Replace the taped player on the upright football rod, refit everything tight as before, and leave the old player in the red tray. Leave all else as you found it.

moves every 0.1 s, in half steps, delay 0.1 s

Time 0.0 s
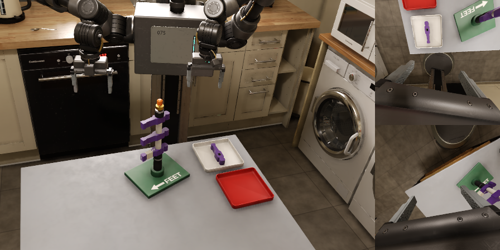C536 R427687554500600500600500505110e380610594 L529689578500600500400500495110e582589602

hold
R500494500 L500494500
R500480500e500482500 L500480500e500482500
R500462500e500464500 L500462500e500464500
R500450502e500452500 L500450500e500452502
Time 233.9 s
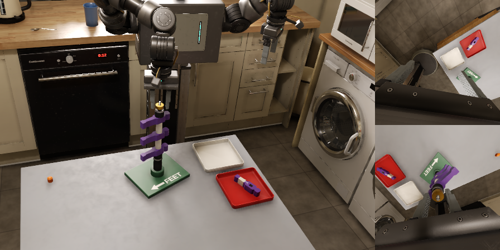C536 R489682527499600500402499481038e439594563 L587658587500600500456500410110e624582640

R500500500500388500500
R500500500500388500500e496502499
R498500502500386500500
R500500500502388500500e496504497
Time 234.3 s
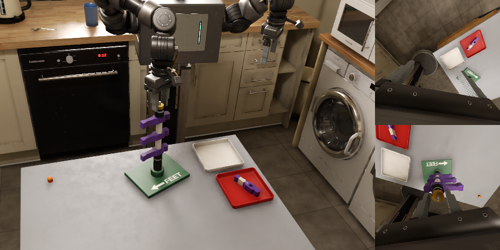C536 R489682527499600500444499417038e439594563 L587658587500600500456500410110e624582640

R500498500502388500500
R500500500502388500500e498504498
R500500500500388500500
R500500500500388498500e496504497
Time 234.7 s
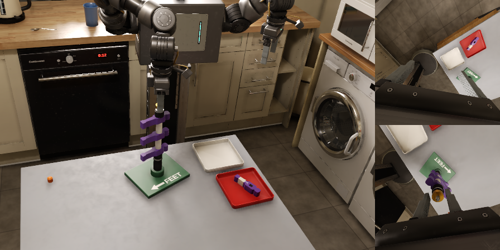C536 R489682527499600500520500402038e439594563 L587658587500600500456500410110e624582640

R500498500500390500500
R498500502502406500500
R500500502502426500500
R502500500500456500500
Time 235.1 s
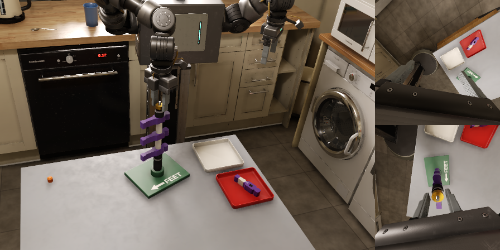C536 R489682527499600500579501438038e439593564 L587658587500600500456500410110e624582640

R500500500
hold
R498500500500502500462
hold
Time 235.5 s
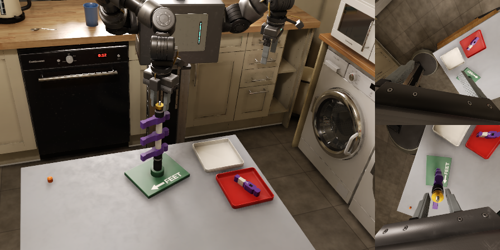C536 R489682527499600500586501449038e440592564 L587658587500600500456500410110e624582640

hold
hold
hold
hold
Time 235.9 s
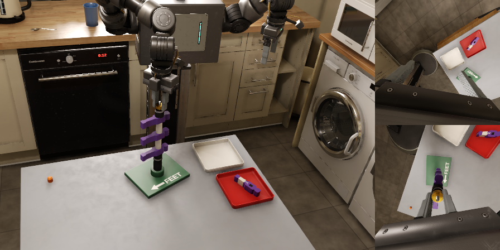C536 R489682527499600500586501449025e440592564 L587658587500600500456500410110e624582640

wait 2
R500500500500514500500
R500502500500534500500
R500502500500568500500
R500502500500594500500
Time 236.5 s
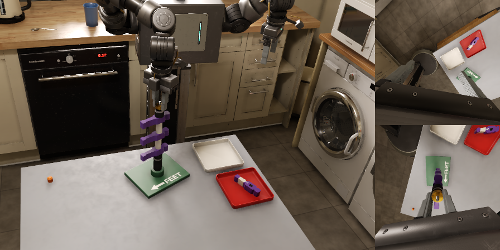C536 R489682527499600500580501440025e440593564 L587658587500600500456500410110e624582640

R500502500500610500500
R500502502498614500500
R500502502498612500500
R500502502498614500500
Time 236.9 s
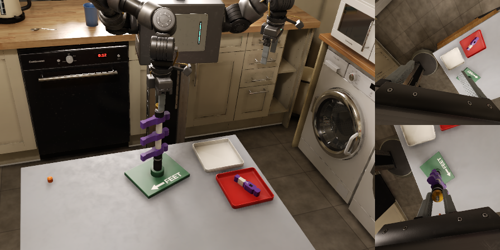C536 R489683527499600500522500402025e438597561 L587658587500600500456500410110e624582640

R500502502498612500500e494516489
R500500502498614500500e498504498
R500500502498612500500
R500500502498612500500e500498502
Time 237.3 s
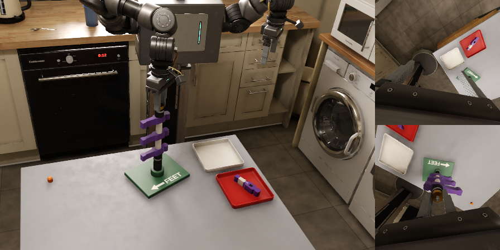C536 R489683527500600500446500416025e437600559 L587658587500600500456500410110e624582640

R500500502500612500500
R500500502500612502500e503492505
R500500502500612502500
R502500502498612502500e502496502
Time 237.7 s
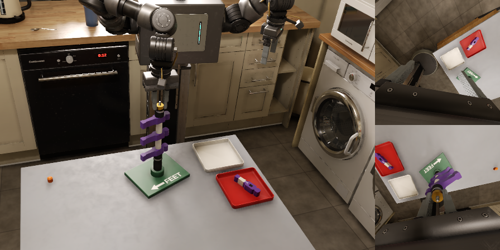C536 R489683527500600500402500479025e436600559 L587658587500600500456500410110e624582640

R502500502500610502500e502498502
R502500502500612502500e502498500
R502500502500612502500e502498500
R502500502500612502500
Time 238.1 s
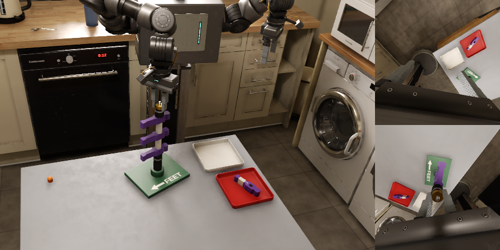C536 R488683527500600500416500554025e436600559 L587658587500600500456500410110e624582640

R502500502500612502500e504498503
R502500502500612500500
R502500502500612500500e504496503
R502500502500612500500e504496503
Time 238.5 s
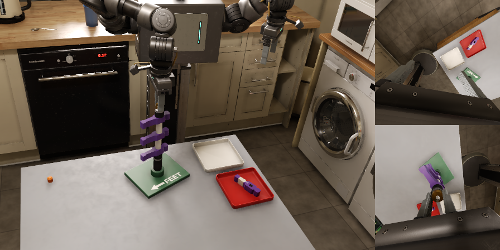C536 R488683527500600500479500598025e436600559 L587658587500600500456500410110e624582640

R502500502500614500500e504494503
R502500502500612500500e502500500
R502500500500612502500
R502500500500610502500e502502498
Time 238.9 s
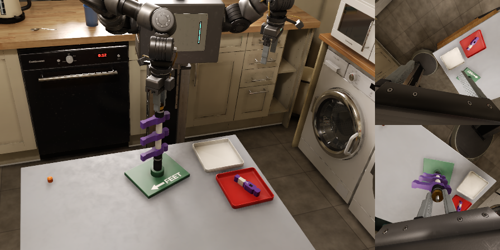C536 R488683527500600500554500584025e436599559 L587658587500600500456500410110e624582640

R502500500498594500500
R502500500498574500500e500500500
R502500500500544500500
hold
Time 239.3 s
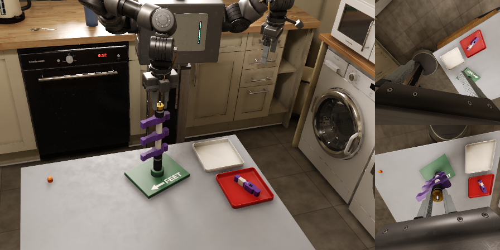C536 R488683527500600500594500533025e436600559 L587658587500600500456500410110e624582640

hold
hold
R502500500500500500513
hold
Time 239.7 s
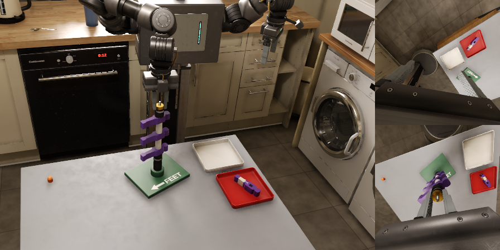C536 R489683527500600500597500526025e436600559 L587658587500600500456500410110e624582640

hold
hold
R498498500500492500500
R498498500500476500500
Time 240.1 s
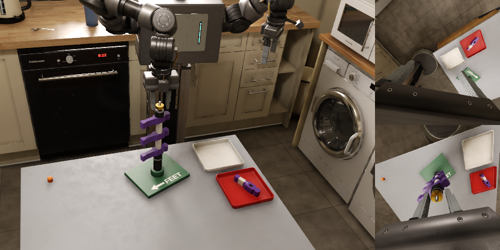C536 R489683527500600500597500526038e436600559 L587658587500600500456500410110e624582640

R500500500500450500500
R500500502500418500500
R500500502500398500500e508480514
R500500500500388500500
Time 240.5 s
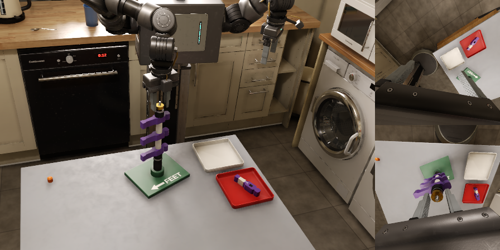C536 R489683527500600500577500563038e437599559 L587658587500600500456500410110e624582640

R500500500500386500500
R500500500500388500500
R500500500500390500500
R500498500500388500500
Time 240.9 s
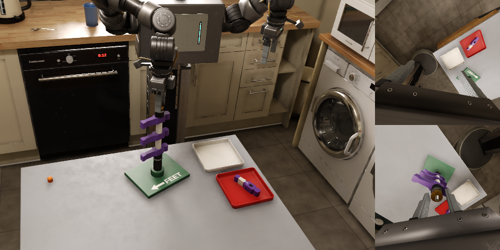C536 R489683527499600500510500600038e438595562 L587658587500600500456500410110e624582640

R500500500500388500500e500500500
R498500500500386500500
R498500500502388500500e497504495
R500498500502388500500
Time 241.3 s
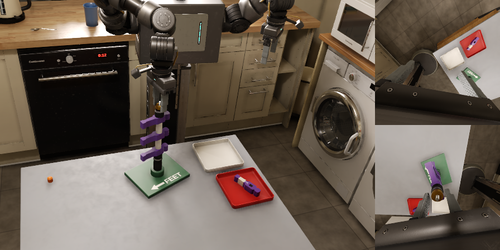C536 R489683527500600500436500577038e439594563 L587658587500600500456500410110e624582640

R500500500500388500500e498504498
R500500502500388500500
R500500502500388500500e496504497
R500498500500388500500
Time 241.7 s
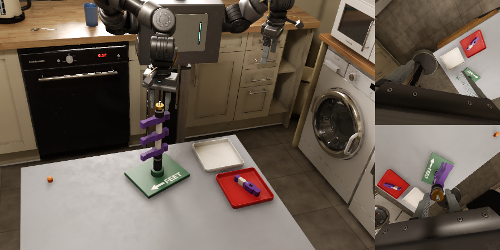C536 R489683527499600500400499509038e439594563 L587658587500600500456500410110e624582640

R500500500500388500500e497504495
R500500500502388500500
R500500500502388500500e498504498
R500500500500386500500
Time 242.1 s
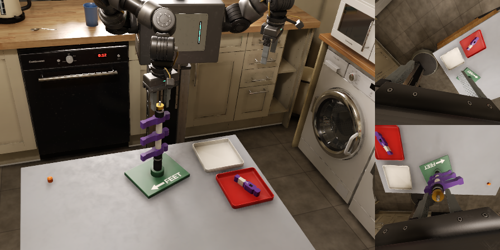C536 R489683527499600500423499436038e439594563 L587658587500600500456500410110e624582640

R500500500500388498500e496502497
R500500500500388500500
R498500500502388500500e500500500
R500500500502388500500e500502500
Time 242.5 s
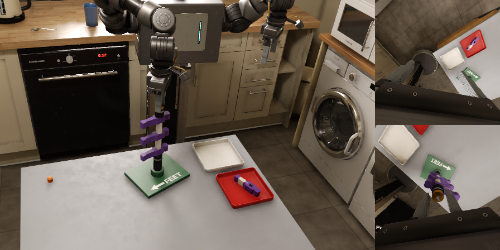C536 R489683527499600500491500400038e439594563 L587658587500600500456500410110e624582640

R500500500502388500500e498502500
R500500500500388500500e500500500
R500500502500398500500
R500500502500414500500
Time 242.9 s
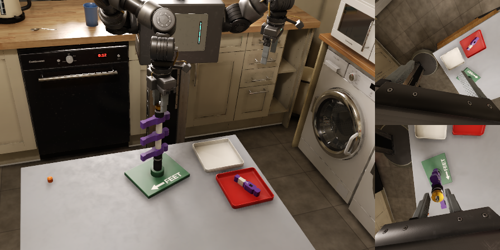C536 R489683527499600500564500423038e439594563 L587658587500600500456500410110e624582640

R500498500500440500500
hold
R500500500500492500500
hold
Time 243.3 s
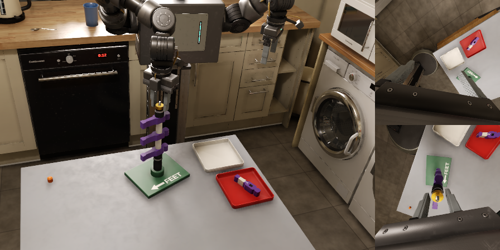C536 R489683527499600500586500450038e440592564 L587658587500600500456500410110e624582640

R498500500500500500462
hold
R500500500
hold
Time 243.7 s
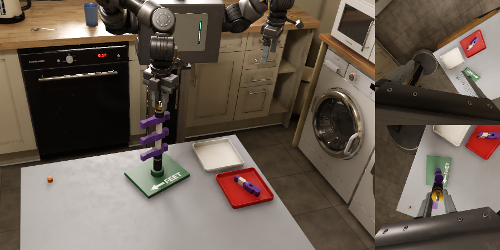C536 R489683527499600500587500450025e440592564 L587658587500600500456500410110e624582640

hold
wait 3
R500500500500516500500
R500502500500536500500
R500502500500568500500
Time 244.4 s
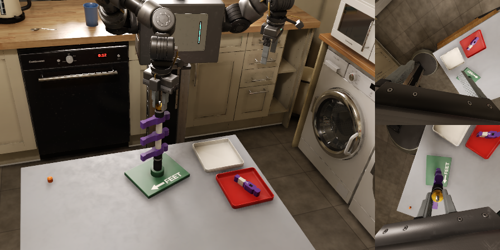C536 R489683527499600500585501447025e440593564 L587658587500600500456500410110e624582640

R500502500500592500500
R500502500500606500500
R500502502500610500500
R500502502498610500500
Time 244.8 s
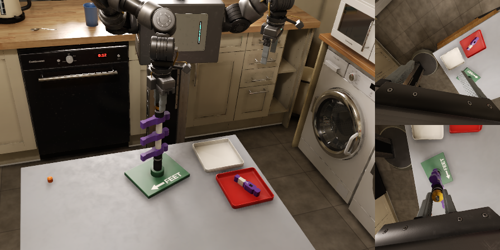C536 R489683527499600500542501409025e438596561 L587658587500600500456500410110e624582640

R500502502498610500500
R500502502498612500500e494516491
R500502502498612500500e500502498
R500502502498610500500
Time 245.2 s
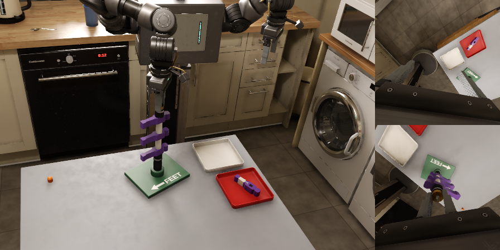C536 R489683527499600500467500406025e437600559 L587658587500600500456500410110e624582640

R500500502498610500500e500500500
R500500502500610500500e502498502
R500500502500610502500
R502500502500610502500e502498500
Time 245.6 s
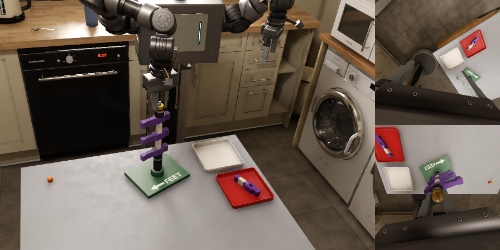C536 R489683527500600500410500455025e436600559 L587658587500600500456500410110e624582640

R502500502500610500500
R502500502500610502500e504494503
R502500502500608502500
R502500502500612502500e501496504
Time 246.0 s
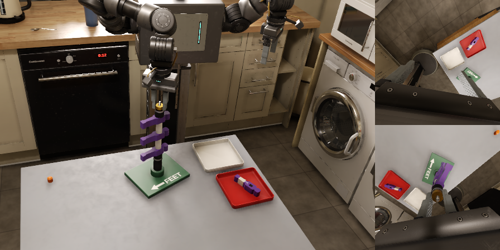C536 R489683527500600500405500530025e436600559 L587658587500600500456500410110e624582640

R502500502500610500500e502498502
R502500502500596500500
R500500500500578500500e500502498
R498500500500546502500
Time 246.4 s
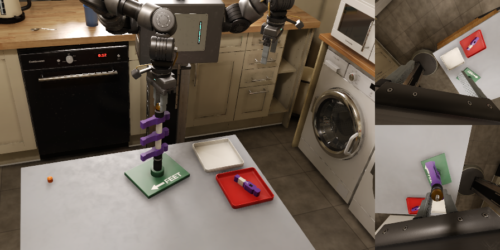C536 R489683528500600500448500585027e436600559 L587658587500600500456500410110e624582640

hold
R498500502500504500500
hold
hold
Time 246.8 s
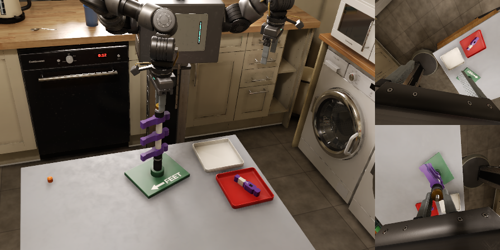C536 R489683527499600500466500594026e437600559 L587658587500600500456500410110e624582640

R498500500500500500524
hold
hold
hold
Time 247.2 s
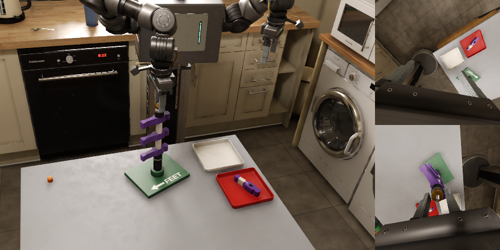C536 R489683527500600500467500594043e436600559 L587658587500600500456500410110e624582640

hold
hold
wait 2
R500476502
R498452502
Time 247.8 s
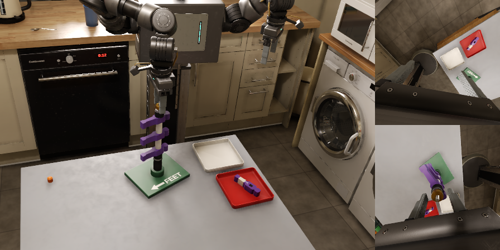C536 R489683527500600500466500594050e436600559 L587658587500600500456500410110e624582640

R488438500e502452533
R470448496e489454535
R444490494e461482515
R423538490e434516494
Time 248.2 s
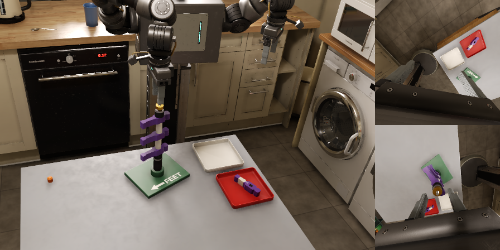C536 R486673527499600500466500594050e436592564 L588658587500600500456500410110e624582640

R409566485e420540481
R407572485
R409568487
R412566490
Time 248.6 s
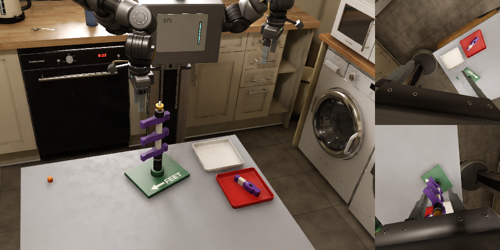C536 R469683524500600500466500594050e421598562 L587658587500600500456500410110e624582640

R412566490
R412568490
R411568487
R409568487e433560500
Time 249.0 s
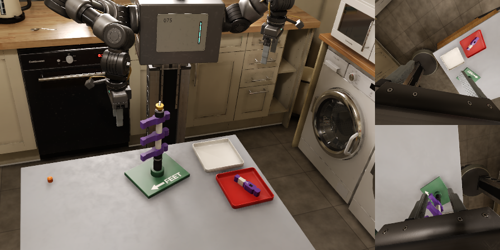C536 R451696522500600500466500594050e407607561 L587658587500600500456500410110e624582640

R411566487e433566502
R410568489e438560507
R411568487e443558510
R411566487e447558512
